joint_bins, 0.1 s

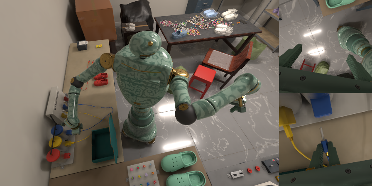R joints 42 51 -58 82 81 -91 113, 458 -398 883, 6 -12 -99, -85 -52 1, 13. L joints 110 5 59 123 12 130 -3, 149 502 1306, 0 0 -100, 0 -100 0, 110. Torso joints 448. Base. Camera 625 174 1943, -54 -17 -82, -32 95 1

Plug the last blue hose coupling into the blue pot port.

128 127 128 125 128 128 127 1 128 128 128 128 128 128 128 255 128 128 128 128
